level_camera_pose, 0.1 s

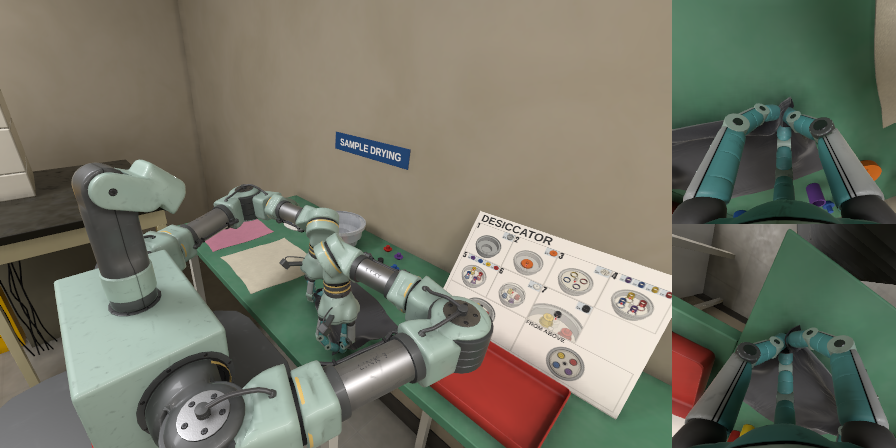R 31 595 567, 9 99 -10, -65 14 75, 4, tips 0 -1 147, 11 8 142, -11 9 148. L -43 594 757, -9 99 11, -64 -14 75, 4, tips 0 4 148, 11 -7 148, -11 -6 147. Base. Camera 616, 1 44 90, 100 -3 0
R508649392509599490435514575004t500500500i500500500m500500500 L489648439491599511436486575004t500500500i500500500m500500500 B500500500

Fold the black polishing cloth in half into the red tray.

R508648392509599490435514575005t500513492i498498499m518487490 L489648439491599511436486575000t500485492i484509490m516509491
